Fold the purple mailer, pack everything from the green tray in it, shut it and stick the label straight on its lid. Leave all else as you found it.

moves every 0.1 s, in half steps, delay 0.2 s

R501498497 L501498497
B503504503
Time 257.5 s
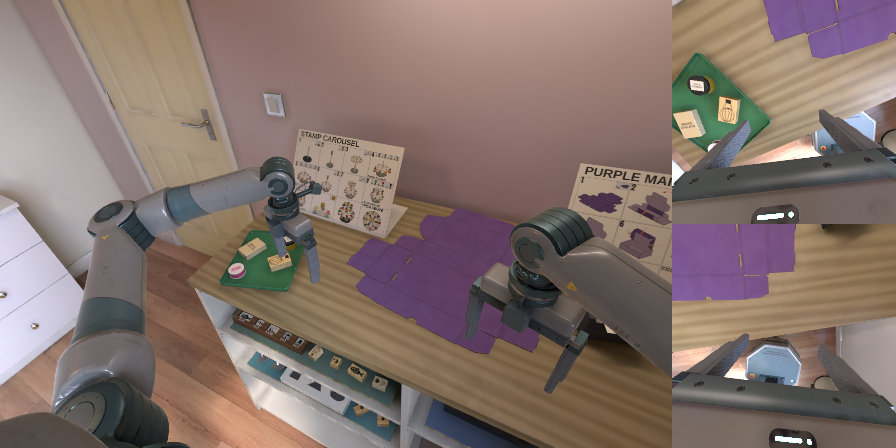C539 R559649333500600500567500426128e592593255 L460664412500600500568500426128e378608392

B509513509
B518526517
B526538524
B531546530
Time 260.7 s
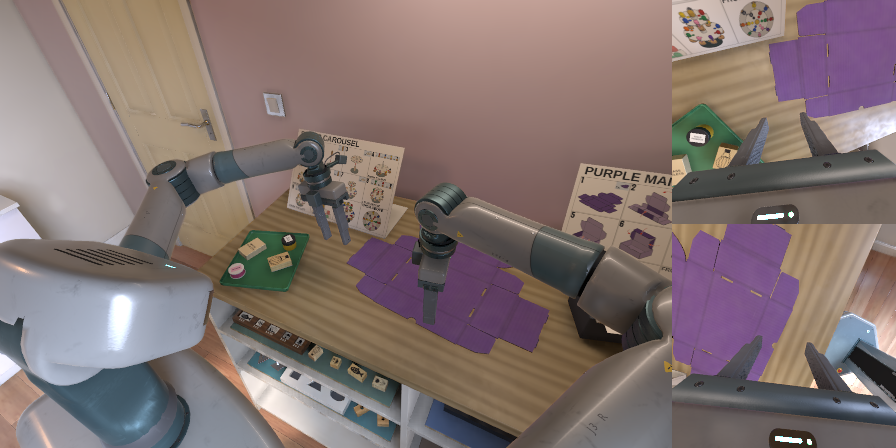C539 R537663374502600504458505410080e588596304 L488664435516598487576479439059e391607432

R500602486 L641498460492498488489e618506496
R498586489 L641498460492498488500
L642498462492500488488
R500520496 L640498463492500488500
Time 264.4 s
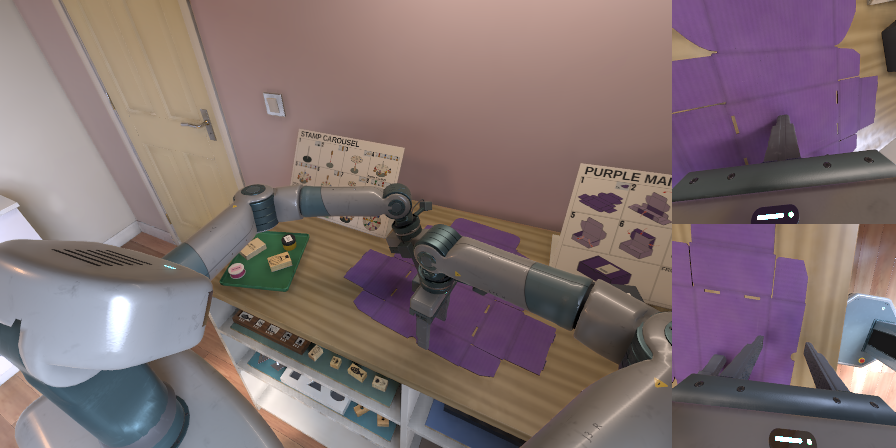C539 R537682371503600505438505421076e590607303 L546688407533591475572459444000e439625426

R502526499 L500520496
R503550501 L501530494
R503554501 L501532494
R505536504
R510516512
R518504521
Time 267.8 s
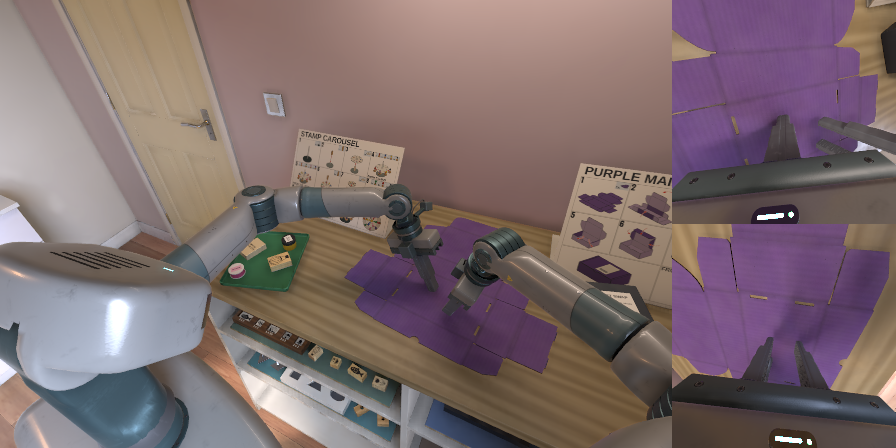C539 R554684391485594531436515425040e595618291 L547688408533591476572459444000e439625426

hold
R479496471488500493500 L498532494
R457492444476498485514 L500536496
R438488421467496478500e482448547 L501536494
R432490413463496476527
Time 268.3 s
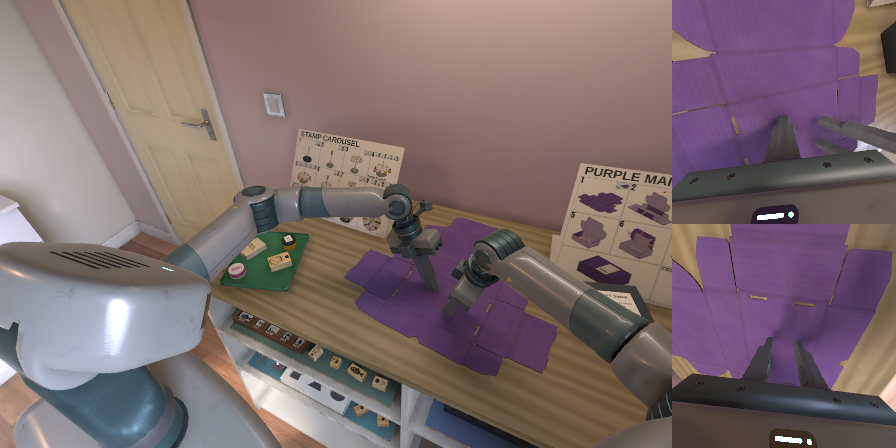C539 R553684390486594531435515425040e595618291 L547688408533591476572459444000e439625426

R440502417466496477500
R449520428470496479509 L500536496
R468536449479498485500
R483542473
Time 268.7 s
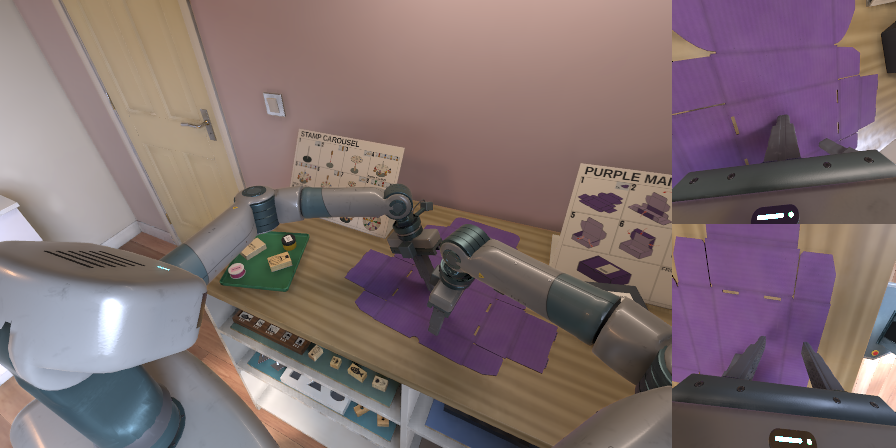C539 R543682378497599514438509422067e592611298 L547688408533591475572459444000e440625426

R495534489493500497500
hold
hold
R500502500
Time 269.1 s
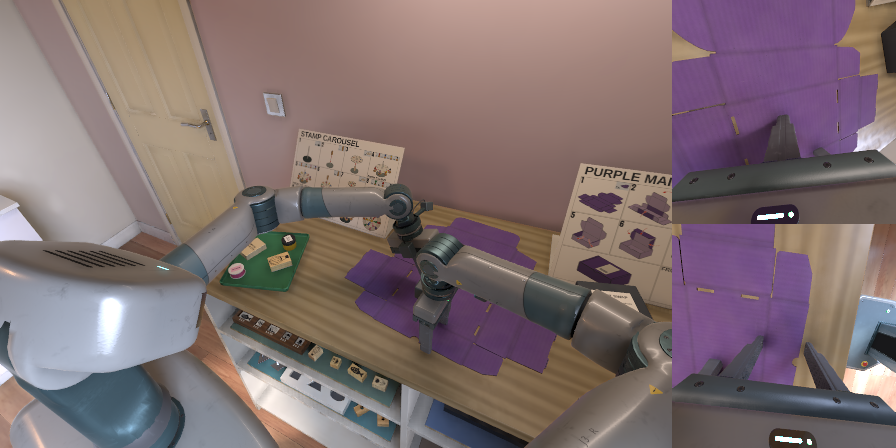C539 R539688372504600505440506421076e590611303 L547688408533591475572459444000e440625426

hold
hold
R508502509
R516502518
R520502520
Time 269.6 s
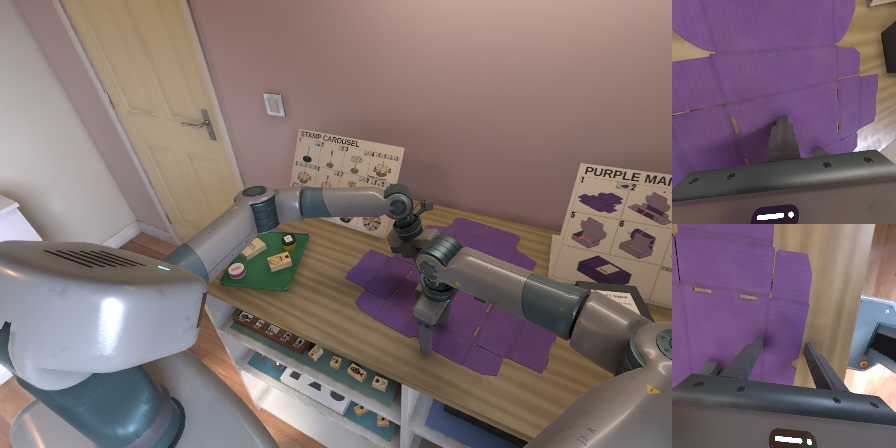C539 R539689372503600504440506421076e590612303 L547688408533591475572459444000e440625426

R517500520
R513496513
R510490512
R509484511
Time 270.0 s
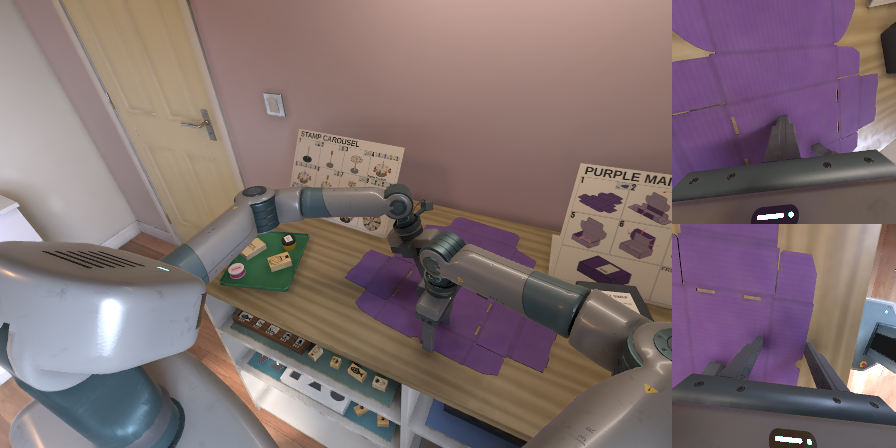C539 R541689373503600503440504420077e589612304 L547688408533591476572459444000e440625426

R508480512
R508476512
R508476512
R508480512
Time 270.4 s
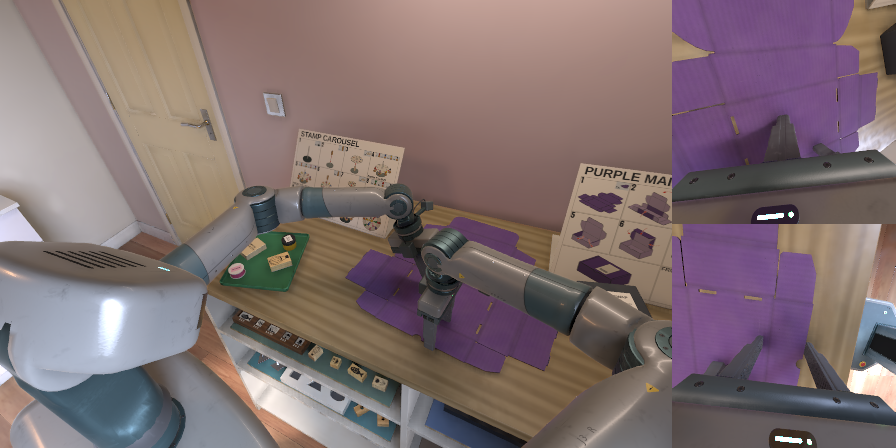C539 R542687374503600503440504420077e589611304 L547688408533591476572459444000e440625426

hold
hold
hold
hold
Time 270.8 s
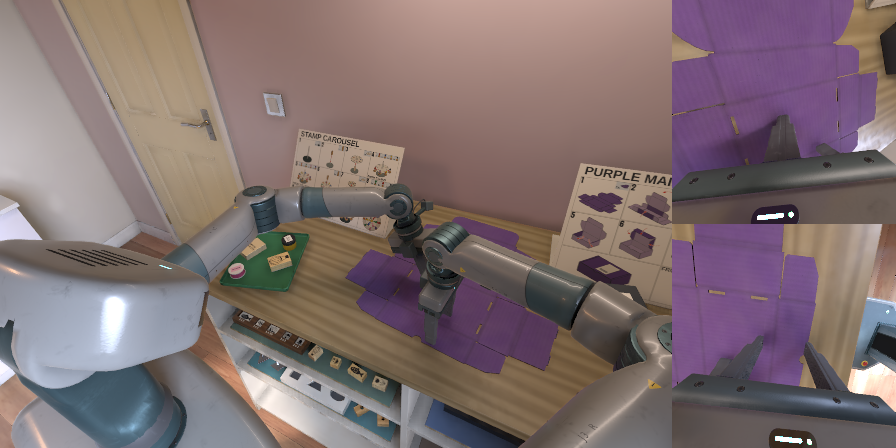C539 R542684375503600504440505420076e589609304 L547688408534591476572459444000e440625426

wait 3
R502502499
hold
hold
R494512487500498500500
R490522478500496500500
R489532476
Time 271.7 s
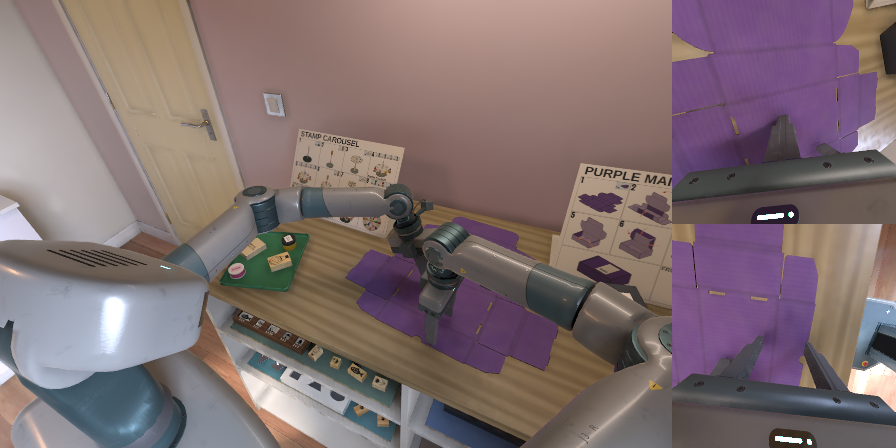C539 R543684375503600505440506421076e589609304 L547688408534591476572459444000e440625426

R493532485
R497524492
R500514500
R508510509 L495536492
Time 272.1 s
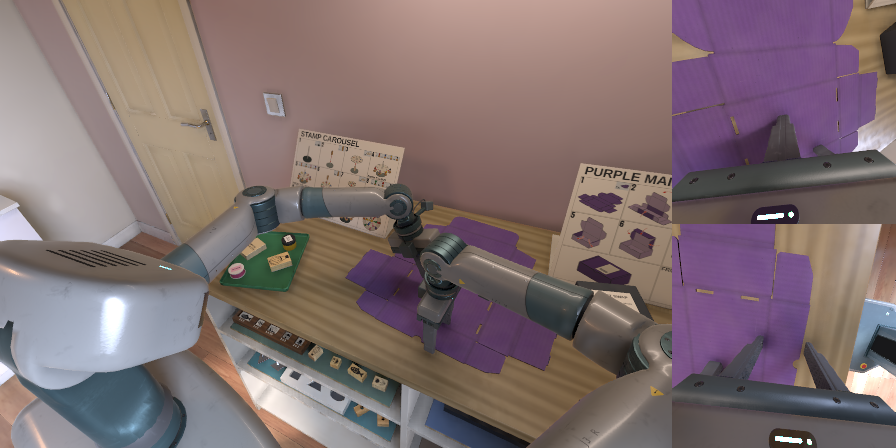C539 R541689372504600505441506420076e590612302 L547688408534591476572459444000e440625426

R514510517 L492536488
R517510523 L491536487
R520508523 L491536487
R515508519
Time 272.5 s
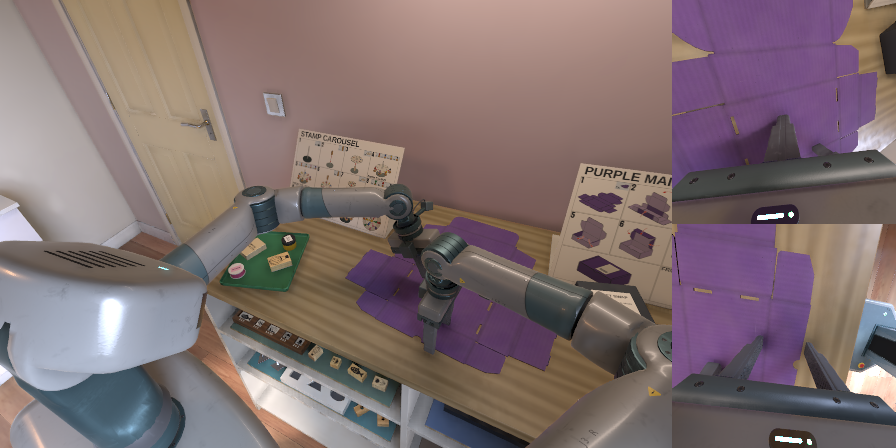C539 R542689373502600503441504419077e590612303 L547688408534591476571459444000e440625426

L491538487
hold
hold
hold
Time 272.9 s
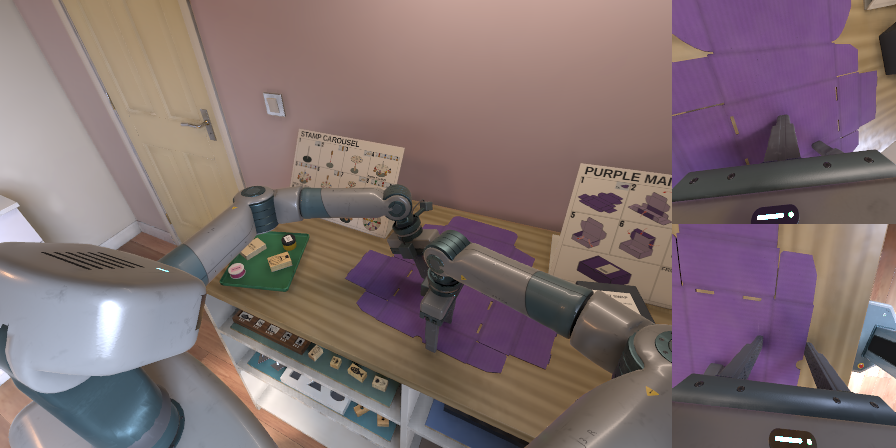C539 R543689374502600503442503419078e590613303 L547688408535591477572459444000e439626426

hold
R510502512505500497500
R511496514
R511490514504498500500
R511484514e502484499 Le507518496
